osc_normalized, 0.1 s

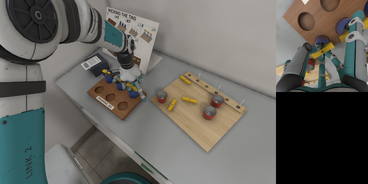R 537 296 96, 0 0 -100, 100 7 0, 16, tips 0 -17 147, 105 -34 136, 10 12 147, -9 12 147, -105 -34 136. Base. Camera 269 -102 672, 36 49 -80, 69 -71 -12

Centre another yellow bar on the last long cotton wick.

[0.000, 0.000, 0.000, 0.000, 0.000, 0.000, 0.80, 0.000, -0.014, 0.002, 0.000, 0.000, 0.000, 0.000, 0.013, 0.001, 0.000, 0.013, 0.001, 0.000, 0.000, 0.000, 0.000, 0.000, 0.000]
